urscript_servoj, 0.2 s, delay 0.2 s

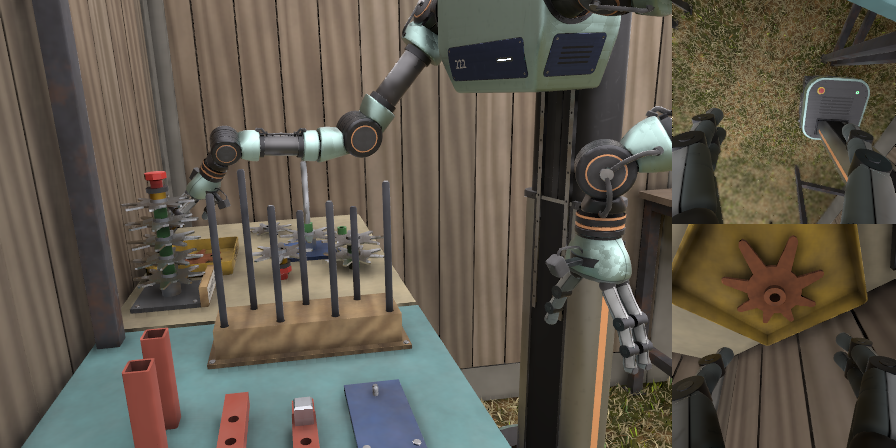R joints 30 13 64 -15 -67 -41, 666 -453 118, 41 -45 -79, 77 64 3, 113, tips 0 -66 145, 12 64 146, -12 65 147. L joints -53 68 131 39 -63 133, 203 363 67, 0 0 -100, 0 -100 0, 126, tips 0 75 145, 12 -74 147, -12 -74 147. Torso joints 813. Base. Camera 755 866 422, -33 -91 -25, -93 36 -5
servoj([0.5297, 0.2288, 1.1139, -0.2623, -1.1721, -0.7126]) # right
rq_move(26) # right
set_thumb([0.000, -0.066, 0.145]) # right
set_index([0.012, 0.064, 0.146]) # right
set_middle([-0.012, 0.065, 0.147]) # right
servoj([-0.9284, 1.1914, 2.2903, 0.6783, -1.0946, 2.3298]) # left
rq_move(0) # left
set_thumb([0.000, 0.075, 0.145]) # left
set_index([0.012, -0.074, 0.147]) # left
set_middle([-0.012, -0.074, 0.147]) # left
set_torso([0.813])
set_base([0.000, 0.000, 0.0000])

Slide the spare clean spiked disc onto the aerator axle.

servoj([0.5321, 0.2297, 1.1166, -0.2628, -1.1766, -0.7143]) # right
rq_move(25) # right
set_thumb([0.000, -0.067, 0.145]) # right
set_index([0.012, 0.065, 0.147]) # right
set_middle([-0.012, 0.065, 0.146]) # right
servoj([-0.9467, 1.2373, 2.2982, 0.6829, -1.0684, 2.3690]) # left
set_torso([0.805])
set_base([0.000, 0.000, 0.0002])
